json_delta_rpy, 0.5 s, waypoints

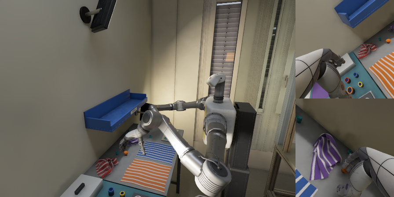R 677 -177 71, 2 0 -100, 99 10 2, 47, tips 13 19 134, 25 83 135, 7 83 135, -11 83 132. L 488 465 315, 0 0 -100, -100 0 0, 104, tips 9 10 133, 25 -112 135, 7 -113 135, -11 -113 131. Base. Camera 159 1179 831, 31 -91 -28, -95 -32 -1

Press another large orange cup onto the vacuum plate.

{"right": {"position": {"x": 57.4, "y": -13.7, "z": -12.9}, "rotation": {"roll": 0.5, "pitch": -2.5, "yaw": -5.1}, "grip": 0.45, "thumb": {"thumb_x": 0.3, "thumb_y": -0.3, "thumb_z": 0.0}, "index": {"index_x": 0.0, "index_y": 0.1, "index_z": 0.0}, "middle": {"middle_x": 0.0, "middle_y": 0.1, "middle_z": 0.0}, "ring": {"ring_x": 0.0, "ring_y": 0.1, "ring_z": 0.0}}, "left": {"position": {"x": 0.5, "y": -0.7, "z": 0.5}}, "base": {"forward": 0.1, "left": 0.1, "turn_left": 0.0}}
